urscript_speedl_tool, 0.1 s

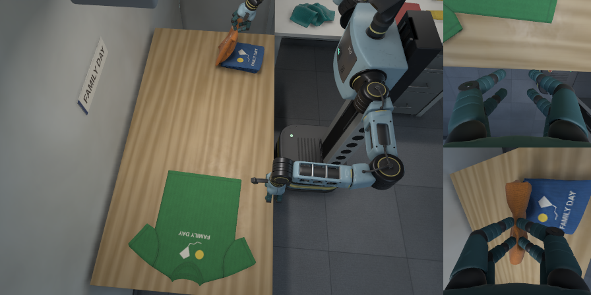R 78 1040 1166, -37 92 8, 90 38 -19, 0, tips 19 -11 129, 19 6 127, -19 8 128, -19 -8 129. L 193 1111 357, 0 100 0, 5 0 100, 35, tips 19 26 131, 19 -25 131, -19 -25 131, -19 25 131. Base. Camera 2039, 0 90 44, 100 0 0

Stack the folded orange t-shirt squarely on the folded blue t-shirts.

speedl(in_tool([-0.001, 0.092, 0.004, 0.16, -0.01, 0.01]), a=5) # right
rq_move(255) # right
set_thumb([0.000, 0.000, 0.000]) # right
set_index([0.000, 0.000, 0.000]) # right
set_middle([0.000, 0.000, 0.000]) # right
set_ring([0.000, 0.000, 0.000]) # right
speedl(in_tool([0.000, 0.000, 0.000, 0.00, 0.00, 0.00]), a=5) # left
rq_move(175) # left
set_thumb([0.000, 0.000, 0.000]) # left
set_index([0.000, 0.000, 0.000]) # left
set_middle([0.000, 0.000, 0.000]) # left
set_ring([0.000, 0.000, 0.000]) # left
set_base([0.000, 0.000, 0.00])
